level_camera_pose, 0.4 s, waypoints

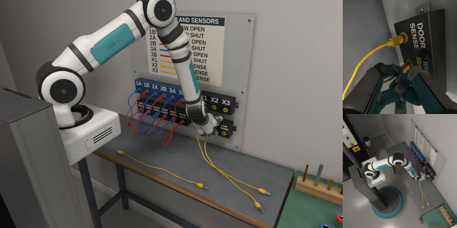R 159 643 1040, 31 77 56, 95 -20 -26, 13, tips 0 -4 143, -14 4 120, 15 22 108, -5 11 147, 20 7 92. Base. Camera 1646, -2 46 89, 100 4 0
R540661510531577556595480474013t500500500i500500500m500500500r500500500l500500500 B500500500

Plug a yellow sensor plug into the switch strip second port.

R540661510531576557595480474025t500487502i499501498r495503500l500500502
